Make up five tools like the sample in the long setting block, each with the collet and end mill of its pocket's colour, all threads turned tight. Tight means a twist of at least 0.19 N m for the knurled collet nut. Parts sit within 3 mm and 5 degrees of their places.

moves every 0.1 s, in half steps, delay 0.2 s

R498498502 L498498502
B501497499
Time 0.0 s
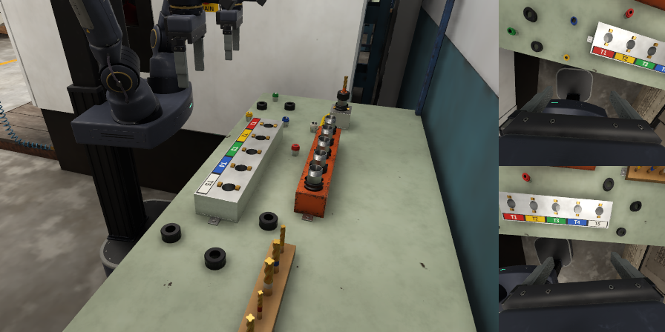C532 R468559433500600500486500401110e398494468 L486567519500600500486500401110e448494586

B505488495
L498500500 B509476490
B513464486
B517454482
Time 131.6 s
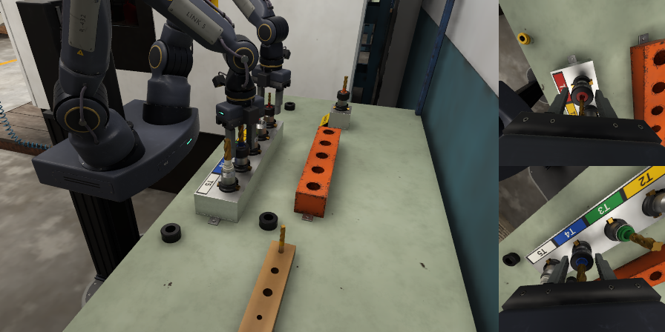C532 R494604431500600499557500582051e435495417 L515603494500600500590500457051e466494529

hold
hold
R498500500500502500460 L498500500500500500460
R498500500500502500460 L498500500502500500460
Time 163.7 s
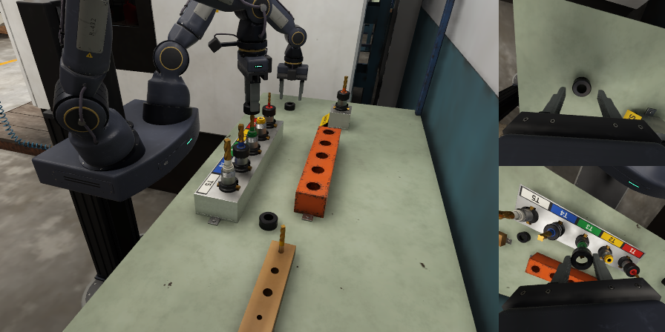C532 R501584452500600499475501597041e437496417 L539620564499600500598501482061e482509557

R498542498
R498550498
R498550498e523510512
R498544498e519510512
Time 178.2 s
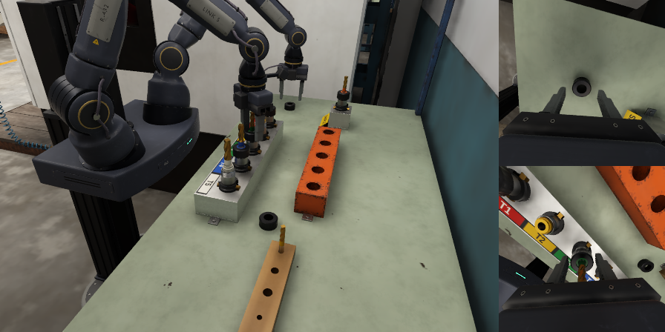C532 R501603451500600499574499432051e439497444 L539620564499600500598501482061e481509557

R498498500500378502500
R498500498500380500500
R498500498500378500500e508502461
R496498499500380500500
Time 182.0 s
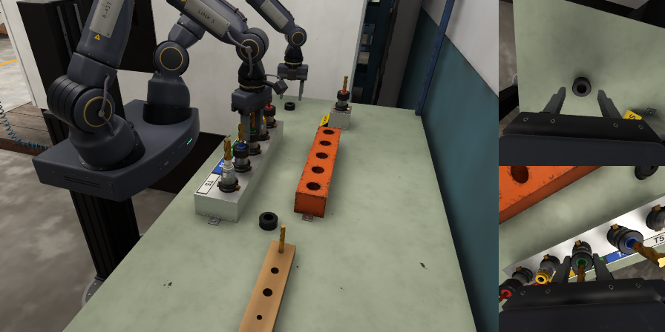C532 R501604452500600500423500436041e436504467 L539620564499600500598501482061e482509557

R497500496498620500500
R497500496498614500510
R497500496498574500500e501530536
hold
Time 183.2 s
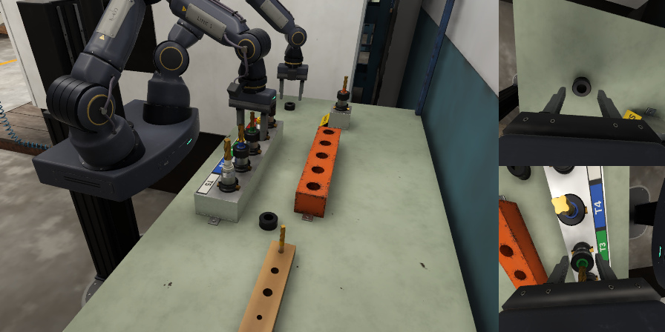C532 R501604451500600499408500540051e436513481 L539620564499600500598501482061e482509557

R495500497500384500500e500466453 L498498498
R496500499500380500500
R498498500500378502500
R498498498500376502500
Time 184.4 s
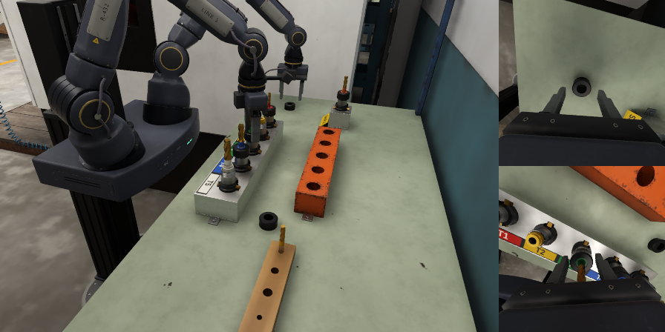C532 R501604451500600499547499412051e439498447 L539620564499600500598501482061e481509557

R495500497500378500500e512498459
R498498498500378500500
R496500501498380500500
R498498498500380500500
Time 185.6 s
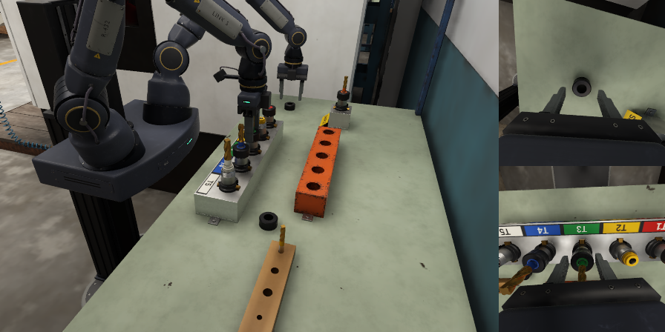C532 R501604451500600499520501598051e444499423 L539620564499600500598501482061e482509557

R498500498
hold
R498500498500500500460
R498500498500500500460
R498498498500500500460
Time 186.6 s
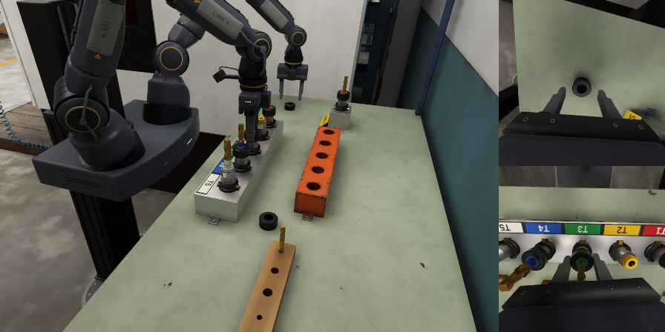C532 R501604452500600499520501598041e444499423 L539620565499600500598501482061e482509557

R498500498502604498500e491494537
R498500498502616498500
R498500498500618498500
R498500498500618498500
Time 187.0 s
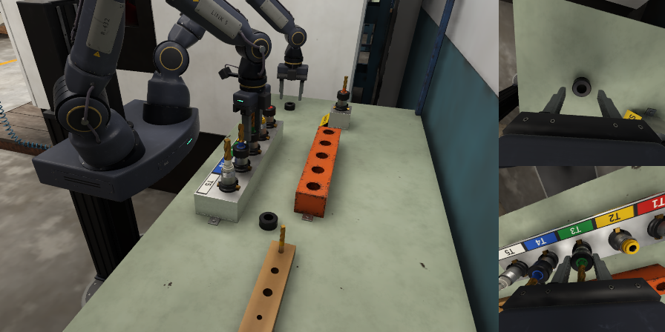C532 R501604451500600499568501573041e442498429 L539620565499600500598501482061e482509557

R498500498502618498500e491498545
R498500498502618498500
R498500498500616498500
R498500498500618498500
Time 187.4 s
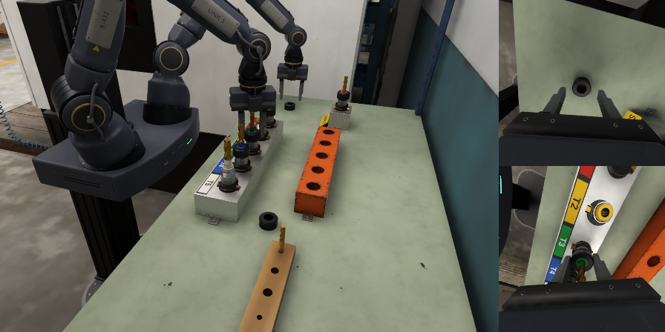C532 R501604451500600499600500496041e441497438 L539620564499600500598501482061e482509557

R498500498500618498500e492506551
R500500498500616498500
R500500498498616498500
R500500498497616496500e491512557
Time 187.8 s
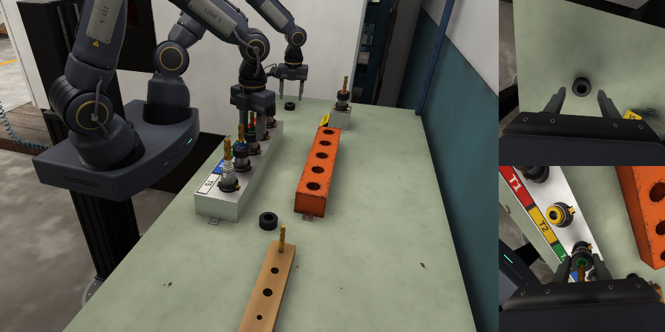C532 R501604452499600500561500421041e439498448 L539620564499600500598501482061e482509557

R498500498497618496500
R497500496498616498500
R497502496498616498500e494522560
R497502496498618498500
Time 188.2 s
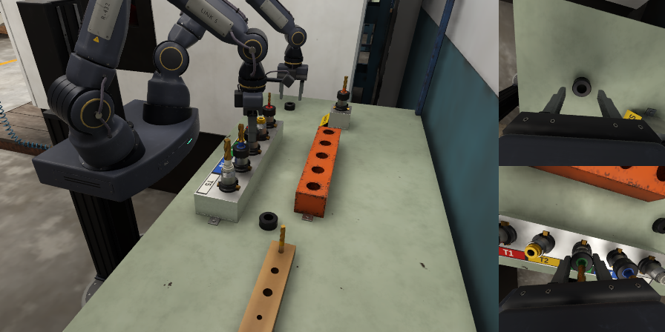C532 R501604452500600500481500402041e437500458 L539620565499600500598501482061e482509557

R497500496498616498500
R497500496500620500500e498532560
R498500498500620500500
R498500498500620500500
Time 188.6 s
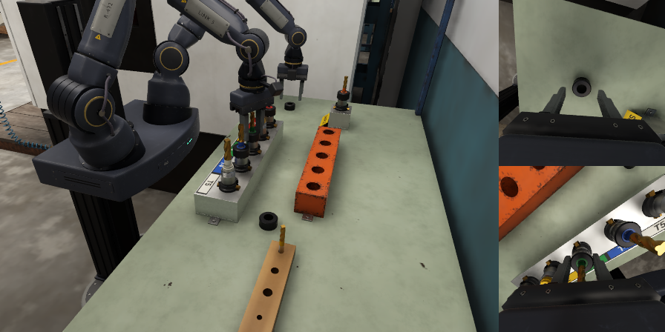C532 R501604452500600499413500450041e436506470 L539620565499600500598501482061e482509557

R498500498500604498500
R498502498500572498500
R498500498500546500500e501520524
R498500498500528500500
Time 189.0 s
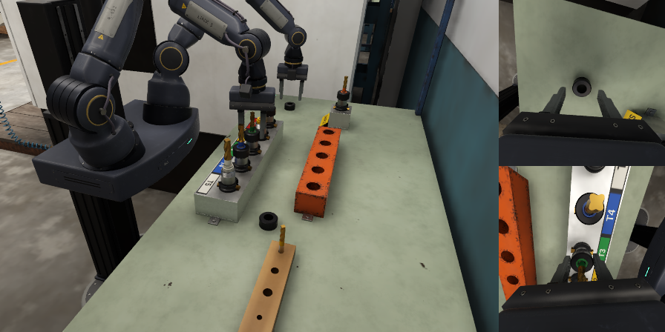C532 R501604451500600499403500523042e436511479 L539620564499600500598501482061e482509557

R498500498500516500500
R498500500502508498500
hold
R498500498
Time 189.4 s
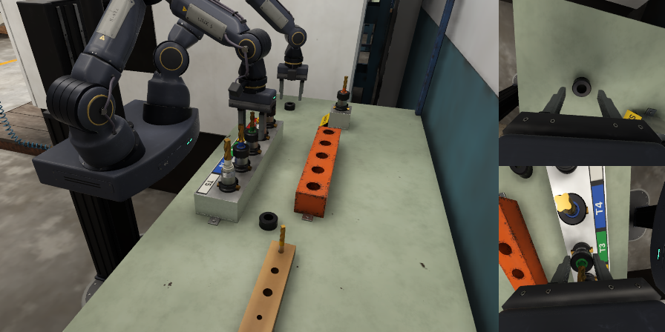C532 R501604451500600499408500538041e436513481 L539620564499600500598501482061e482509557

hold
R498500498500504500513
hold
hold
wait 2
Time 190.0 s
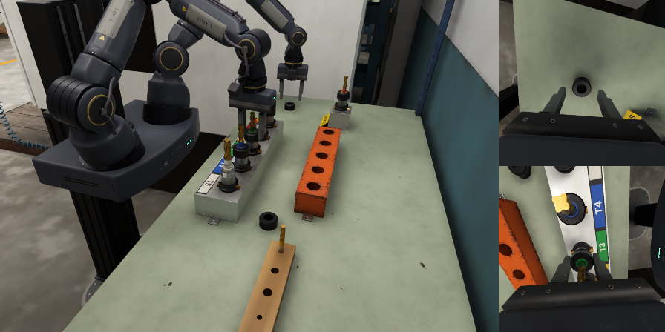C532 R501604451500600499408500539050e436513481 L539620565499600500598501482061e482509557

hold
R498490498
R498476498
R498450500
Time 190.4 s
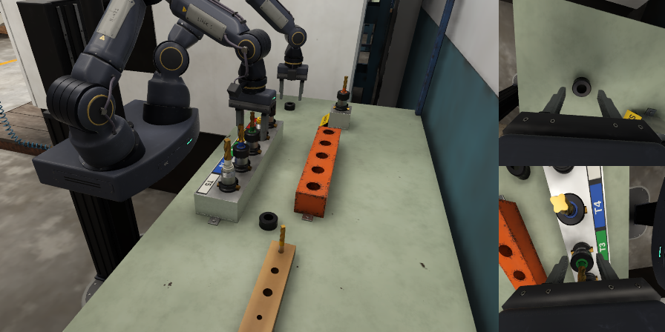C532 R501604451500600499409500540054e436513481 L539620565499600500598501482061e481509557

R498424500
R497410496500498500475
R497408495500496500500e476478485
R501428475500486500500
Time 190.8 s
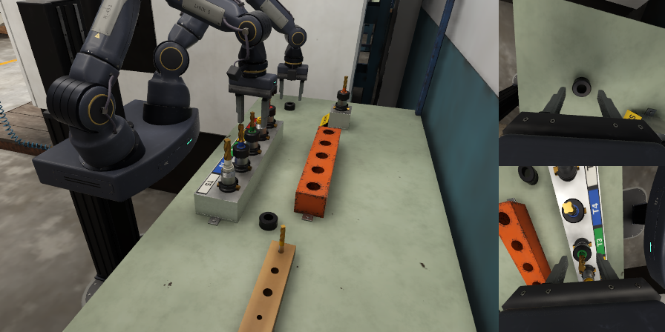C532 R501590451500600499408500540054e431508478 L539620565499600500598501482061e481509557

R507458445500468500500
R513484416500454500500
R514504401500446500500
R515516397500440500500
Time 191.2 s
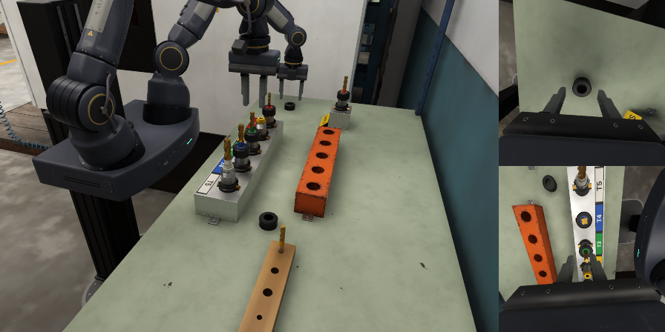C532 R503579441500600499402500520029e432503469 L539620565499600500598501482061e482509557

R515522395498440500500
R516522392498438500500e544496429
R514524393500438500500e544500427
R515526395500440500500
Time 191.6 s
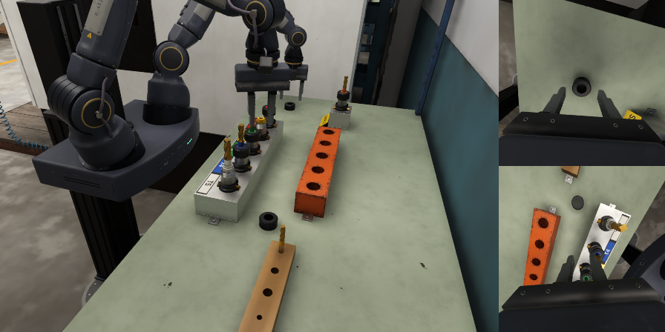C532 R507583419500600499403500476029e440500453 L539620564500600500598501482061e482509557

R515524397500442500500
R515526395500440500500
R515526397500440498500
R513526397500440498500
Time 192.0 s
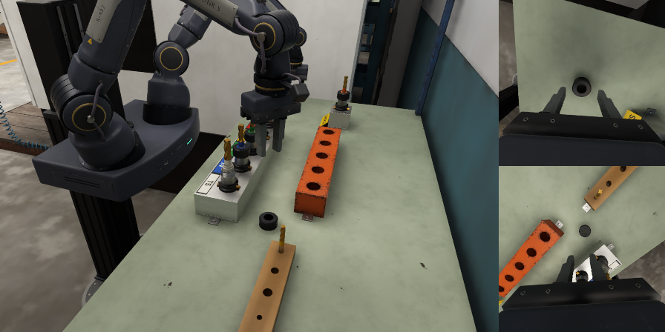C532 R510589397500600500422499437029e449502436 L539620564499600500598501482061e482509557

R515530397500440500500e540532428
R513536407500446500500
R512544420498454500500
R507542445498468498500
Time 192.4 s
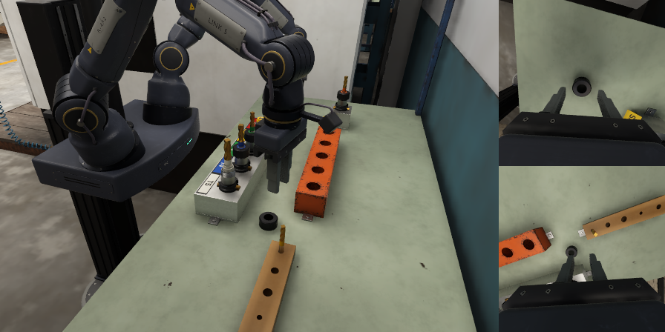C532 R514596376500600500455500411029e457508421 L539620564500600500598501482061e481509557

R503534473500484498500
R498522490500494500500
hold
hold
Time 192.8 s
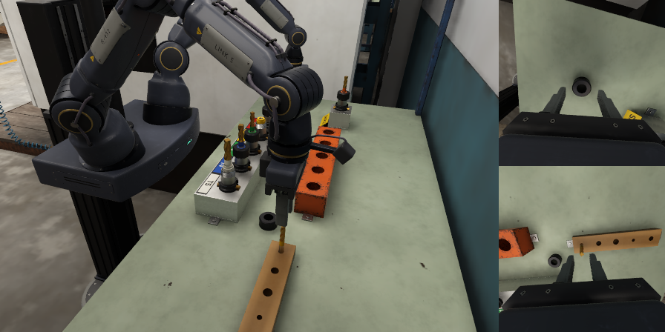C532 R515604368500600499469499405029e460512414 L539620564500600500598501482061e481509557

R498498500500500498500
hold
hold
hold
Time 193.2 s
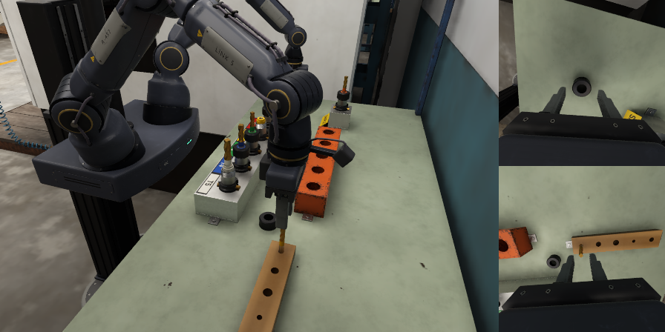C532 R515604368500600499469499405029e460512414 L539620564499600500598501482061e481509557

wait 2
R498508500
R498518500
R498536500
R498548500
R498552498
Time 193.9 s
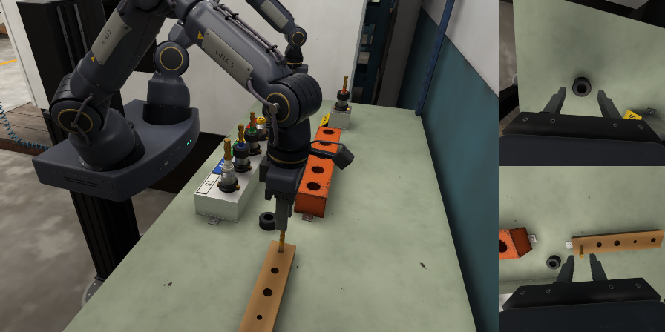C532 R515606368500600499469499405029e462513414 L539620564499600500598501482061e481509557

R498548498
R498532500
R498520500
R498508498
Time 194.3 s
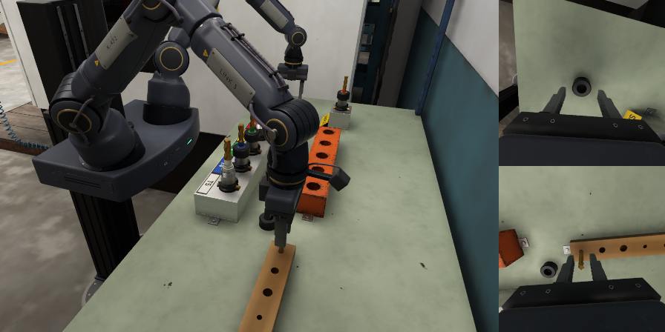C532 R515617368500600499469499405029e465517413 L539620564499600500598501482061e481509557

hold
hold
R498498500500500500471
hold
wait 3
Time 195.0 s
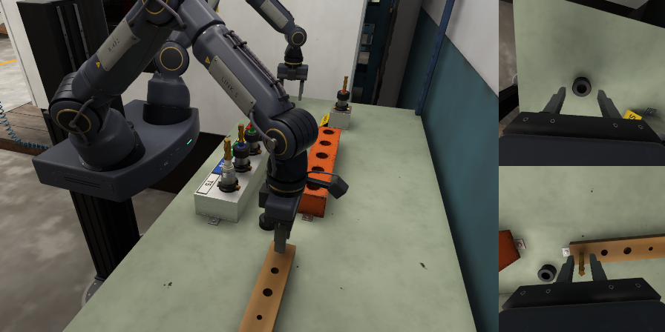C532 R515619368500600499469499405029e465518412 L539620564499600500598501482061e481509557

hold
hold
hold
hold
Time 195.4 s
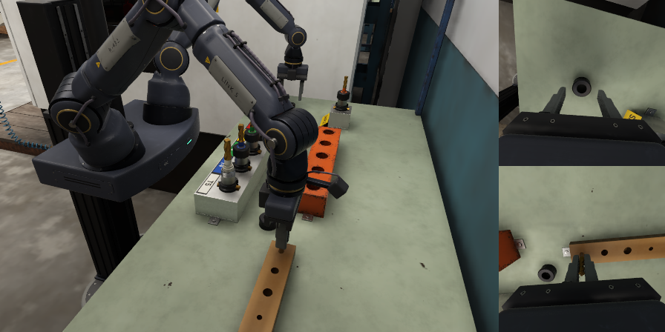C532 R515619368500600499469499405009e465518412 L539620564499600500598501482061e481509557

hold
R498482498
R496464501
R496442511e484476520
R496432529
R495436562
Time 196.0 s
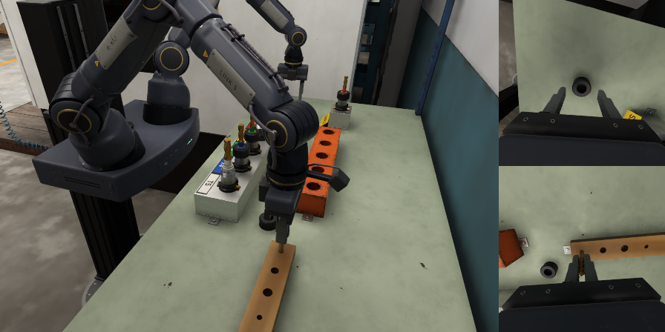C532 R515612369500600499469499405009e463515414 L539620564499600500598501482061e481509557

R491450586
R491462602
R490470606
R490474608e470476561
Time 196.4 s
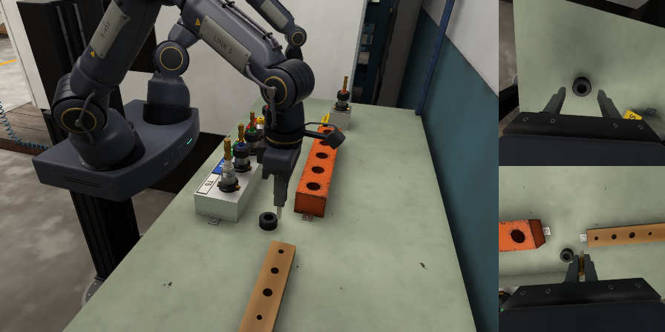C532 R514601386501600499469499405009e455506424 L539620564499600500598501482061e482509557

R490474606e470480559
R490476608e469484556
R490474608e466486552
R490474608e467488550
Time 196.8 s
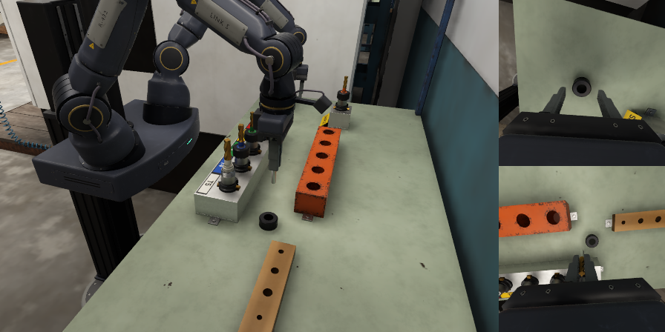C532 R512596409500600499469499405009e448501437 L539620564499600500598501482061e482509557

R490474606e469490547
R490474606e471494547
R490474608e473498547
R490474608e474500544
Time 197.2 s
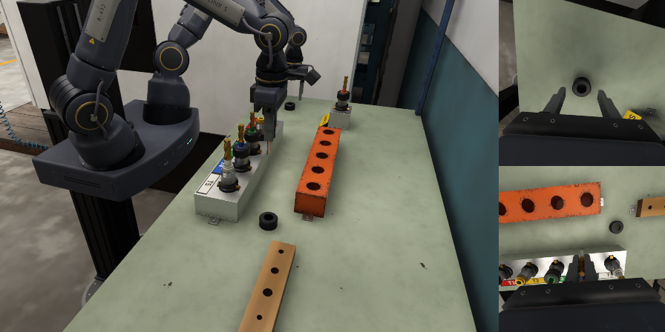C532 R511591431500600499469499405009e441499447 L539620565499600500598501482061e482509557

R490474606e476502544
R488476607e479506545
R490480606
R491492596
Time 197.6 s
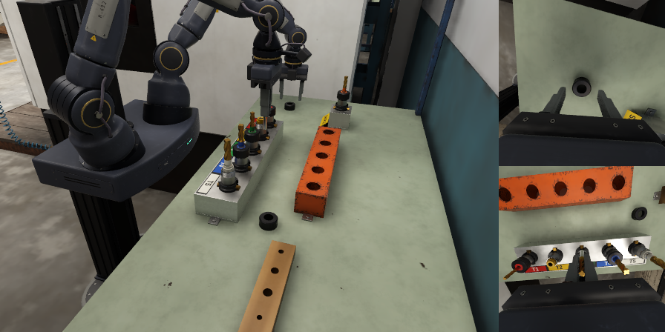C532 R509585455500600499469499405009e435499457 L539620564499600500598501482061e482509557

R492506581
R493518553
R495520524
R497514505
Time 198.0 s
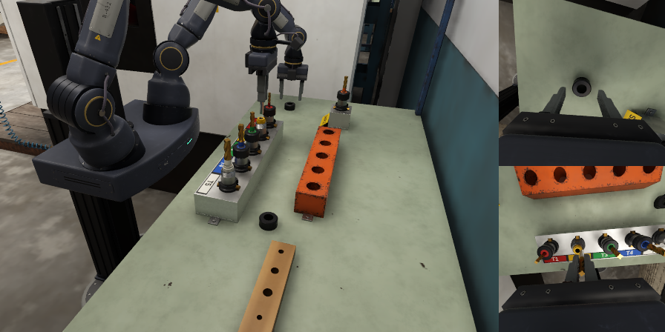C532 R508586472500600499469499405009e434502464 L539620565499600500598501482061e482509557

hold
hold
hold
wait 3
R497504496
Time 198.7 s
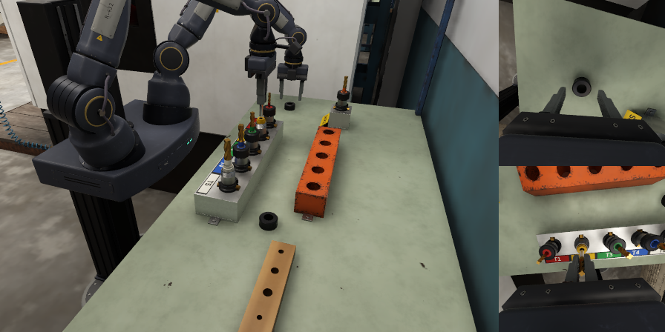C532 R508588473500600499469499405009e434502465 L539620565499600500598501482061e481509557

R499512496
R499518496
R498522498
R498530498
R498534498
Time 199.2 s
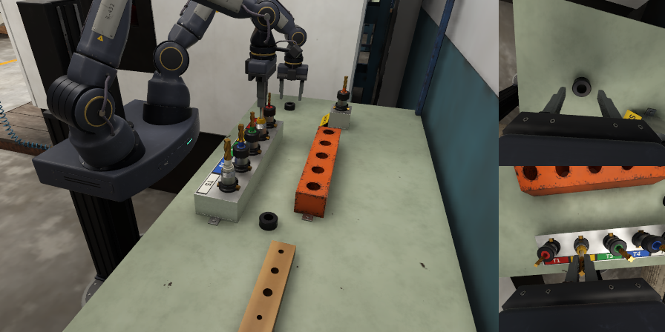C532 R508591472500600499469499405009e436503465 L539620565499600500598501482061e482509557

R498528498
R498518498
hold
hold
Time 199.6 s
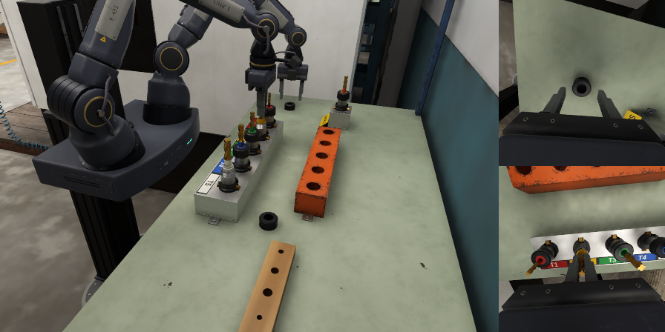C532 R508598473500600499469499405009e438504467 L539620565499600500598501482061e482509557

hold
R498500498500500500516
Re500504508
hold
hold
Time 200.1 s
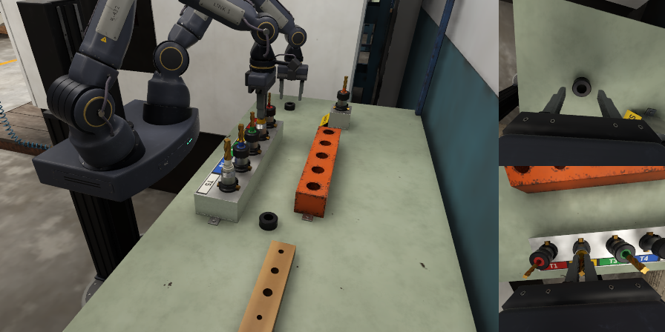C532 R508598472500600499469499405009e438505467 L539620564499600500598501482061e482509557

R498498498
hold
R498488498
R498474498
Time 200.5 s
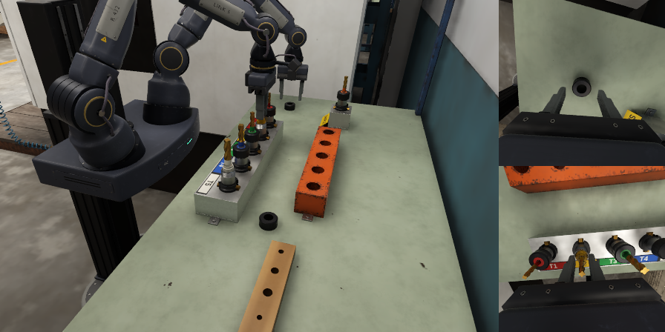C532 R508598472500600499469499405025e438505468 L539620564499600500598501482061e482509557

R498450500
R496424501
R497418484500490500536
R499436455500474500500
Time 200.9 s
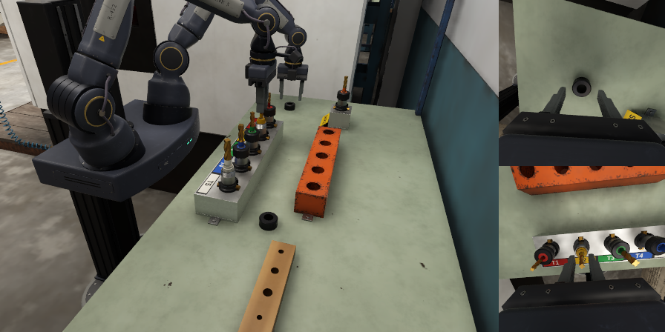C532 R508589473500600499469499405025e435502465 L539620565499600500598501482061e482509557

R501462424500456500500
R502486402500440500500e505480438
R501504387500430500500e510484432
R501516387500430500500
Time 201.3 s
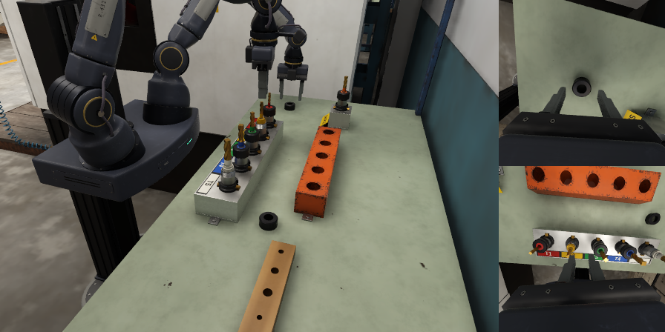C532 R508580459501600499499499400036e433497454 L539620564499600500598501482061e482509557

R499528390500432500500
R500538394498434500500
R501548398498436500500
R500556402498438500500
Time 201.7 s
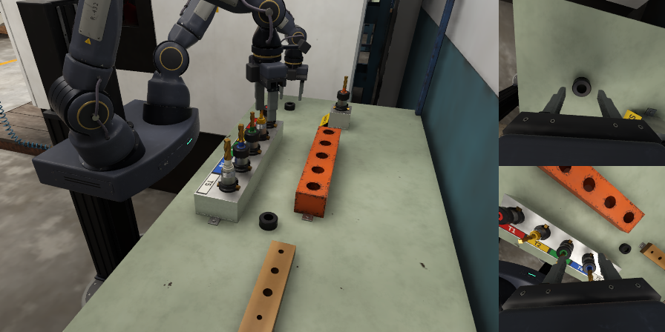C532 R509586435500600499547499412061e437495439 L539620564499600500598501482061e482509557

R500560404500440500500
R500564404500440500500e538520449
R501564408500442500500
R500564410500444500500
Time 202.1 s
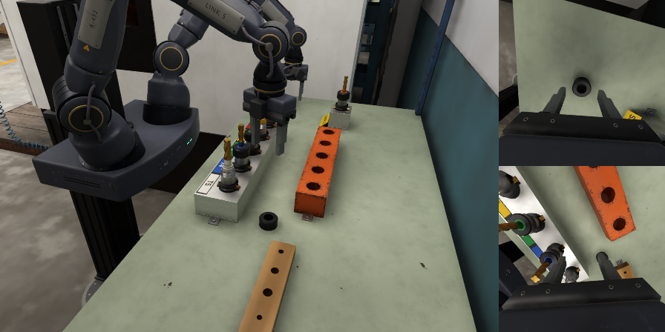C532 R510599414500600499581500441061e444499426 L539620564500600500598501482061e482509557

R498568415500448500500
R500568431500458498500
R500560453500470498500
R499544476498484498500
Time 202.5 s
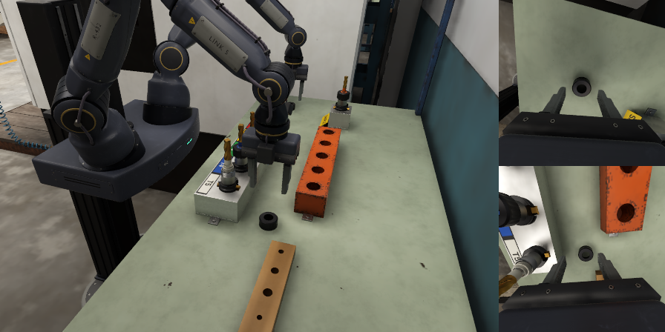C532 R510613397500600500597500475061e452505415 L539620564499600500598501482061e482509557

R498526490
hold
R498500500
hold
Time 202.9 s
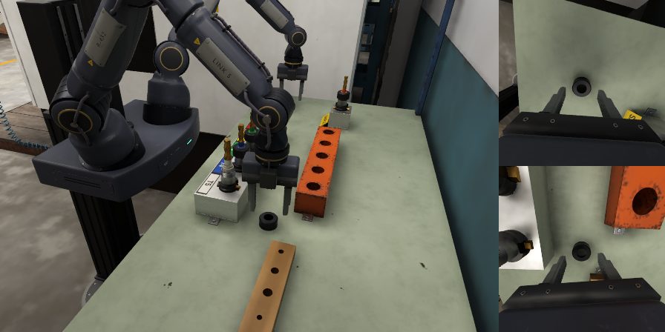C532 R510620394500600499598499482061e455508412 L539620564499600500598501482061e481509557

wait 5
R498508500 L498506498
R498518500 L498516498
R498530500 L496528501e514514509
R498536500 L496532501e516518509
